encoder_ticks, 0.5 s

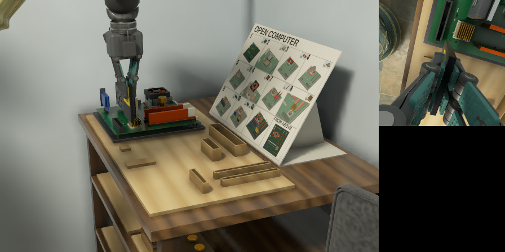R joints 141 20 35 110 -46 -55 -12, 681 -87 154, 0 -1 -100, 89 -47 0, 6. Torso joints 587. Camera -215 -1077 544, 71 62 -35, 66 -76 -1
3657,2276,2449,3296,1528,1421,1914,6,587

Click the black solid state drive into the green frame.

3620,2215,2478,3252,1546,1436,1939,0,587
